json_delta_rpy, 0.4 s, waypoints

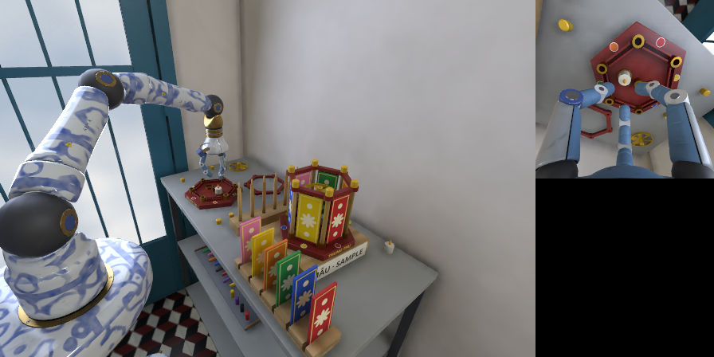R 599 138 111, 0 1 -100, 26 96 1, 36, tips 0 -26 146, 22 13 146, -23 13 146. Base. Camera 8 -539 542, 72 53 -46, 60 -80 2

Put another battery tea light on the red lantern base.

{"arm": {"position": {"x": 0.3, "y": -1.2, "z": 161.7}, "rotation": {"roll": -0.1, "pitch": 0.2, "yaw": 0.0}, "thumb": {"thumb_x": 0.0, "thumb_y": 0.7, "thumb_z": 0.0}, "index": {"index_x": -0.6, "index_y": -0.5, "index_z": 0.0}, "middle": {"middle_x": 0.5, "middle_y": -0.7, "middle_z": -0.1}}}
